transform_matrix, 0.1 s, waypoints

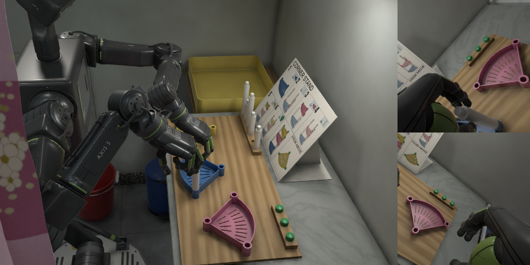R 353 -341 315, 0 0 -100, 100 0 0, 37, tips 15 21 124, 24 72 125, 6 73 125, -10 40 66, -22 39 60. L 421 -128 178, -1 1 -100, -96 26 2, 22, tips 15 -28 125, 23 -66 125, 6 -64 125, -10 -42 58, -21 -41 52. Base. Camera 300 -1072 957, 11 80 -59, 99 -12 2
right matrix: 0.000 1.000 -0.002 0.353 1.000 0.000 0.002 -0.341 0.002 -0.002 -1.000 0.315; gripper: 0.037; thumb: 0.015 0.021 0.124; index: 0.024 0.072 0.125; middle: 0.006 0.073 0.125; ring: -0.010 0.040 0.066; little: -0.022 0.039 0.060
left matrix: -0.264 -0.964 -0.014 0.421 -0.965 0.264 0.008 -0.128 -0.004 0.016 -1.000 0.178; gripper: 0.022; thumb: 0.015 -0.028 0.125; index: 0.023 -0.066 0.125; middle: 0.006 -0.064 0.125; ring: -0.010 -0.042 0.058; little: -0.021 -0.041 0.052
base: 0.000 0.000 0.000

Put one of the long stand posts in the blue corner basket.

right matrix: 0.000 1.000 -0.001 0.353 1.000 0.000 0.001 -0.341 0.001 -0.001 -1.000 0.316; index: 0.024 0.073 0.125; middle: 0.007 0.073 0.125; ring: -0.010 0.041 0.066; little: -0.021 0.040 0.058
left matrix: -0.260 -0.966 -0.001 0.421 -0.966 0.260 0.002 -0.129 -0.002 0.001 -1.000 0.178; gripper: 0.031; thumb: 0.015 -0.024 0.125; index: 0.023 -0.070 0.125; middle: 0.006 -0.070 0.125; ring: -0.010 -0.043 0.061; little: -0.021 -0.039 0.055
